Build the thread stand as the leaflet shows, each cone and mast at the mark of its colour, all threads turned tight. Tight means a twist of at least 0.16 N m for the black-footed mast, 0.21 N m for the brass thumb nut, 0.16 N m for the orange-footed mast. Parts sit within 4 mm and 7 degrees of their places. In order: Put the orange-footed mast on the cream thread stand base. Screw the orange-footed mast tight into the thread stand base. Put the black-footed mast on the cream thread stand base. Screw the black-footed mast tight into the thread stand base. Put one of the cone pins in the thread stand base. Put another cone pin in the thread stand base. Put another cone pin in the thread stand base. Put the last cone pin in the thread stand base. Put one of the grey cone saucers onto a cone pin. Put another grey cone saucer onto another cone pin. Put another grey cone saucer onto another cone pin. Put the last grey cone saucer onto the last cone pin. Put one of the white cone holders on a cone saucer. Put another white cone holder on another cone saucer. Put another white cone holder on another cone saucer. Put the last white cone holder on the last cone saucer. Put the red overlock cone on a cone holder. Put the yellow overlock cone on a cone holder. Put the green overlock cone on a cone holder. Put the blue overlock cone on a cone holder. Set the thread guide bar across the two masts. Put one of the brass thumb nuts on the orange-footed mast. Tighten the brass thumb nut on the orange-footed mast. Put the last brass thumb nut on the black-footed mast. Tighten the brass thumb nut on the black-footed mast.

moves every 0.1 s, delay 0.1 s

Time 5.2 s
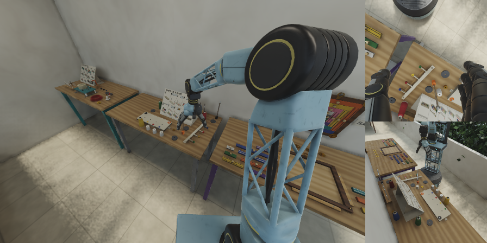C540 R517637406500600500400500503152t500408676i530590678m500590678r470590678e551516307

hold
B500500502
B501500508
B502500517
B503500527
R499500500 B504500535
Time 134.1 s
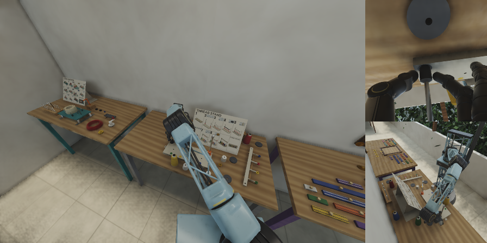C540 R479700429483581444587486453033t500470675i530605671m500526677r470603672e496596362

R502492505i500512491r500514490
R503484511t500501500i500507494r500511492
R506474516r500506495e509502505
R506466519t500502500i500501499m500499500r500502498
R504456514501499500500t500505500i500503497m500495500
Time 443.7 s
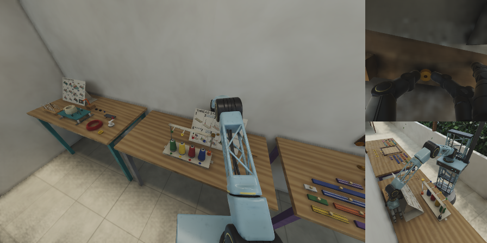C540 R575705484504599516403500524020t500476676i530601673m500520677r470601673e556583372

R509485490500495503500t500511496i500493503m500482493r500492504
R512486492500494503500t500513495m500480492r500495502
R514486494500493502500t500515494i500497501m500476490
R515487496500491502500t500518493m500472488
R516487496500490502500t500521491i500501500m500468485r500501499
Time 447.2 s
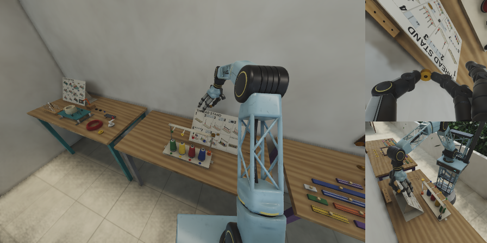C540 R558635465492598516411500454020t500477675i530594677m500520678r470593677e561539342

R445499476499479500500e489488486
R445500475499479500500t500525489e489490487
R446500475499479501500e489491489
R446499476499479501500
R445499476500480500500
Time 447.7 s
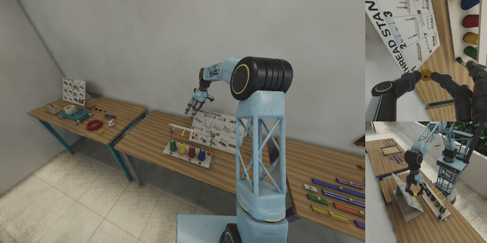C540 R528634451487598511436500423019t500477675i530594676m500520677r470594677e555532334

R445500476500480500500
R445499476499479500500
R446500476499479500500
R446500476500479500500
R446500475500480500500
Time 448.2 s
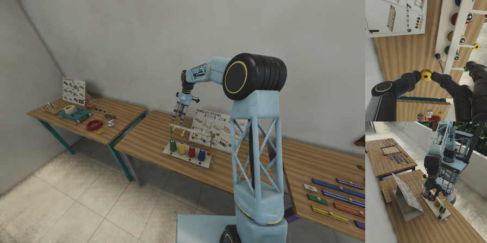C540 R498635438484599505470500405019t500477675i530594676m500520677r470594677e548530331

R449502477499480500500
R455506480499481500500
R467514486500483501500
R479521491500485501500e492508509
R491522496500489500500
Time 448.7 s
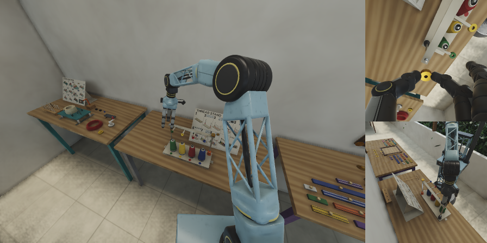C540 R475639428484599500505500400019t500477675i530594676m500520677r470594677e542531333

R497516499500493500500
R500506499
Rt500523490m500464481
R500500500t500517493i500497501m500472487r500497501
R500500500t500512496i500495502m500480492r500495502
R501500500t500510497i500498501m500482493r500498501
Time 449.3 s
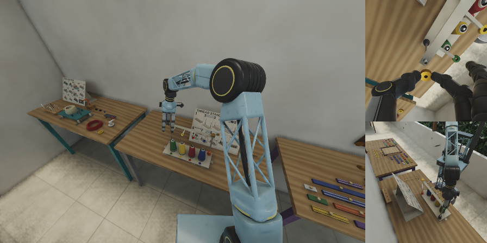C540 R473644427484599498513500401020t500477675i530593677m500520678r470593677e540534335

R506501501i500501500r500501500
R512502502t500511496r500502499
R513502502
R510502502i500501499r500501499
R505504501
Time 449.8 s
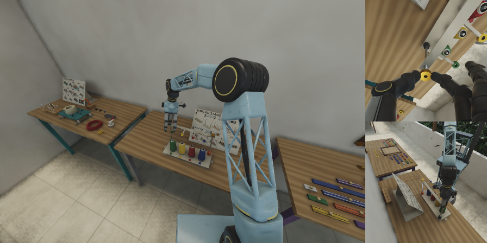C540 R477645428484599498513500401020t500476675i530593677m500520678r470593677e542534335

R502506500
R501507499
R500506499
R500504500
Rt500513495i500501500m500480492r500501500
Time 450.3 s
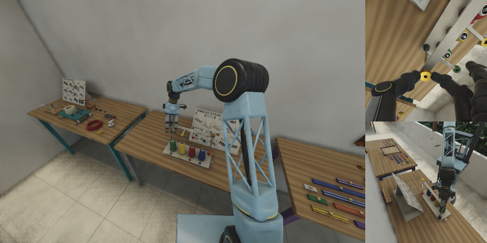C540 R478648428484599498513500401020t500476675i530594676m500520677r470594677e543534336

Rt500516494m500476490
Rt500519493m500472488
R499501500500499500500t500522491m500467484
R499501500500496497500t500525489m500463481
R498501500501493494500t500526489m500462480
R498501500502489492500
R498501500503487491500
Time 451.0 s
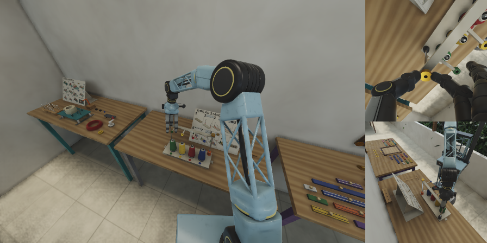C540 R478648428490599498521500402019t500477675i530595676m500519677r470595676e541535337

R498501500502489492500
R498501500502495494500
R499501500501507497500
R499501500500521499500
R499502500500533500500
